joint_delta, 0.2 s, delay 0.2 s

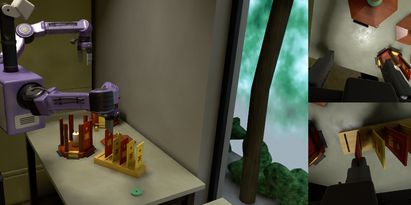R joints 112 63 63 122 -57 -94 64, 428 -237 193, 0 0 -100, 35 -94 0, 2. L joints 140 26 40 65 -5 -113 57, 581 260 437, 0 0 -100, 0 -100 0, 94. Torso joints 802. Base. Camera -452 -1529 885, 64 70 -32, 75 -66 5

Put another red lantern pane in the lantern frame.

R601460577526690391451498 L500501500501499502500500 B500500500
